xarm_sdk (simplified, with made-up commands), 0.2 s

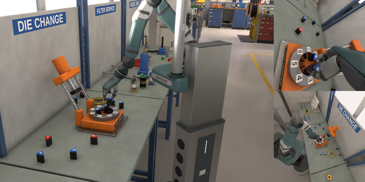R 211 423 158, 25 -5 -97, 1 100 -5, 14, tips 15 26 124, 15 66 125, 6 45 63. Base. Camera -1109 1047 754, 80 -49 -35, -51 -86 3
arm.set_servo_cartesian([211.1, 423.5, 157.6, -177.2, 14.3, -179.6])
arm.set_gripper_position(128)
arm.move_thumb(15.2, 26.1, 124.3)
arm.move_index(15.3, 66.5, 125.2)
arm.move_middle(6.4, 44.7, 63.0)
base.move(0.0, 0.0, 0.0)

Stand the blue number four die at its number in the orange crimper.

arm.set_servo_cartesian([211.6, 423.1, 156.7, -177.1, 14.3, -179.6])
arm.set_gripper_position(3)
arm.move_thumb(16.9, 44.4, 119.3)
arm.move_index(18.0, 48.1, 119.5)
arm.move_middle(6.4, 44.9, 63.4)
base.move(0.1, 0.0, 0.0)
